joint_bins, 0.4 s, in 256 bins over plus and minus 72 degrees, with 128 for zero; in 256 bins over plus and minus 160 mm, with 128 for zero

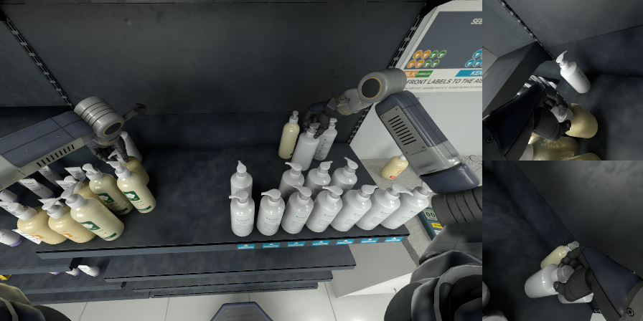R joints 51 79 -60 80 73 -78 -1, 598 -273 216, 2 1 -100, 92 39 2, 24, tips 16 28 124, 22 69 126, 4 66 126, -12 60 121, -28 62 109. L joints 56 95 -91 89 58 -86 87, 561 371 165, 1 0 -100, -61 -79 -1, 22, tips 15 -30 123, 23 -68 125, 3 -67 125, -13 -62 122, -27 -64 110. Torso joints 832. Base. Camera 117 -4 594, 69 -4 -73, -5 -100 0

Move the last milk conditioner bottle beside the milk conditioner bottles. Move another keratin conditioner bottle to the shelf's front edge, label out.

151 119 123 144 111 128 151 25 128 128 128 128 128 128 128 128 128 128 128 128 128 128 128 129 127 126 102 129 118 141 20 128 128 128 128 128 128 128 128 128 128 128 128 128 128 128 128 128 128 128
